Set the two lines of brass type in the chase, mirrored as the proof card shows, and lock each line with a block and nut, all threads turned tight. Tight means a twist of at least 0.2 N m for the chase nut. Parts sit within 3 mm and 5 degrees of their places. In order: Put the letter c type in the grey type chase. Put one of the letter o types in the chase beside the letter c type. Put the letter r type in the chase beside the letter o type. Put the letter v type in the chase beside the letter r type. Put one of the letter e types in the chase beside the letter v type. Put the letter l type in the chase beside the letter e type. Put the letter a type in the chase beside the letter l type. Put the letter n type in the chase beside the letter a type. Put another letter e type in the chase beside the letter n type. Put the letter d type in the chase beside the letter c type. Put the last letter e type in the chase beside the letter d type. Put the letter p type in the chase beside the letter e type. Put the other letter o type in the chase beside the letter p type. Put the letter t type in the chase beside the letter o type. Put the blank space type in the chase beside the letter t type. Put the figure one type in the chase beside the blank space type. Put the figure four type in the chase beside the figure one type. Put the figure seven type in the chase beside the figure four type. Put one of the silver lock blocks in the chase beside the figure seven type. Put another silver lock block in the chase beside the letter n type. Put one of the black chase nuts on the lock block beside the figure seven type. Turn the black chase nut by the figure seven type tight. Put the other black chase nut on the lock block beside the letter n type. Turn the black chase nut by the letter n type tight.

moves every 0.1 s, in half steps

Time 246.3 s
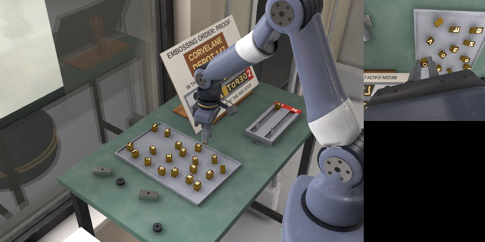C537 R522705496499600499455499411019e562583457

R628500607500604498500
R628500607500604498500
R628500609502604498500
R628500609502604498500
R626500607500602498500
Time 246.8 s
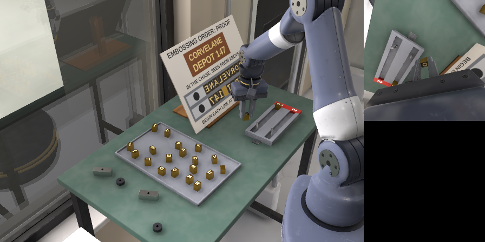C537 R553705523499600499402499479019e578585472

R622500603500600498500
R609500590502588498500
R588502575502572500500
R559514549502548500500
R531526526500524498500
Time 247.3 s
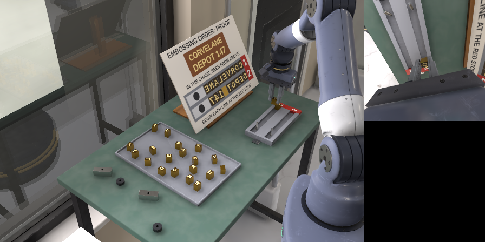C537 R582706547499600500417499556019e590593484

R511526511500510498500
R502520504
hold
R500502498
hold
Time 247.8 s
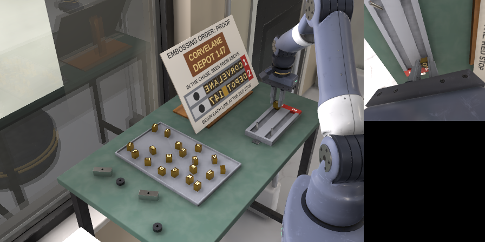C537 R584711549500600500421500562019e591596487

hold
hold
hold
R498498498
hold
R498498498
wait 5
R500500498
R500506498
